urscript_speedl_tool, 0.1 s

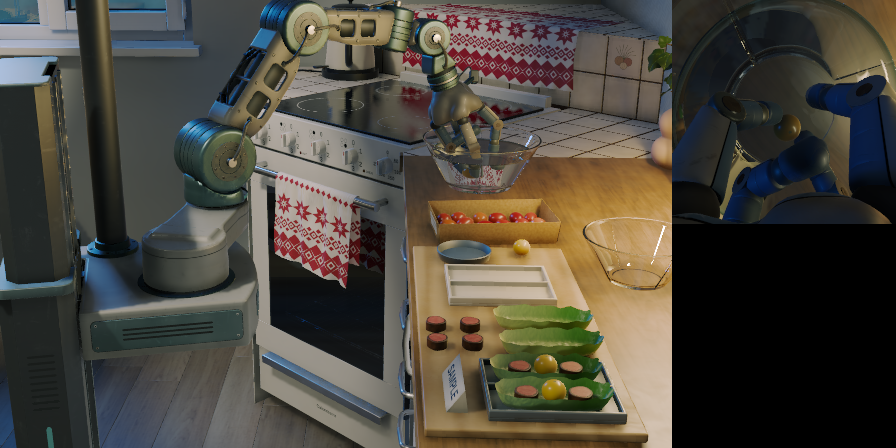R 272 510 1842, 38 92 4, 11 0 -99, 23, tips 0 -16 157, 39 0 158, 0 25 159, 23 0 98. Base. Camera 566, 0 33 94, 100 0 0

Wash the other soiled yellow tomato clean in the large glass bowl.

speedl(in_tool([0.016, 0.105, 0.012, 0.00, 0.00, 0.00]), a=5)
rq_move(243)
set_thumb([0.000, 0.000, 0.000])
set_index([0.000, 0.000, 0.000])
set_middle([0.000, 0.000, 0.000])
set_ring([0.000, 0.000, 0.000])
set_base([0.000, 0.000, 0.00])
